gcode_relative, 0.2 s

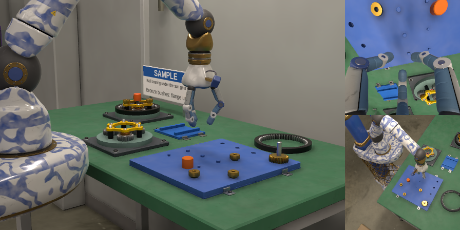R 515 -93 929, 0 1 -100, -69 73 0, 38, tips 0 -28 146, 23 14 146, -23 13 146. Base. Camera -350 -1003 1223, 63 74 -22, 76 -65 0

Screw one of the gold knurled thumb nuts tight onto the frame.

G91 G1 X13.0 Y-45.0 Z-11.5 A-0.3 B0.2 C-2.9 S31.7
M100 (thumb) 0.0 5.2 -0.6
M100 (index) -4.5 -2.5 -1.0
M100 (middle) 4.4 -2.5 -1.0
